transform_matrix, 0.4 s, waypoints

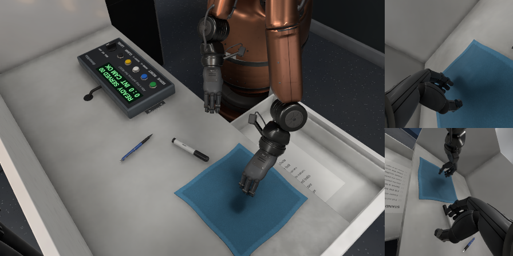R 412 221 858, 0 0 -100, 70 72 0, 41, tips 13 13 104, 18 66 105, 3 66 105, -10 67 102. L 498 460 801, 1 0 -100, -98 -20 0, 34, tips 13 -16 104, 18 -63 106, 3 -62 106, -10 -62 102. Camera 852 714 1542, -37 -52 -77, -78 62 -5
right matrix: -0.716 0.698 -0.001 0.412 0.698 0.716 0.003 0.221 0.003 0.001 -1.000 0.858; gripper: 0.041; thumb: 0.013 0.013 0.104; index: 0.018 0.066 0.105; middle: 0.003 0.066 0.105; ring: -0.010 0.067 0.102
left matrix: 0.201 -0.980 0.006 0.498 -0.980 -0.201 -0.004 0.460 0.005 -0.005 -1.000 0.801; gripper: 0.034; thumb: 0.013 -0.016 0.104; index: 0.018 -0.063 0.106; middle: 0.003 -0.062 0.106; ring: -0.010 -0.062 0.102

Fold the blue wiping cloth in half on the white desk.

right matrix: -0.724 0.689 0.010 0.419 0.689 0.724 0.019 0.350 0.006 0.021 -1.000 0.793; thumb: 0.013 0.012 0.104; index: 0.018 0.067 0.105
left matrix: 0.114 -0.993 0.019 0.419 -0.993 -0.114 -0.006 0.565 0.008 -0.019 -1.000 0.794; thumb: 0.012 -0.016 0.104; index: 0.018 -0.063 0.105; middle: 0.003 -0.063 0.106
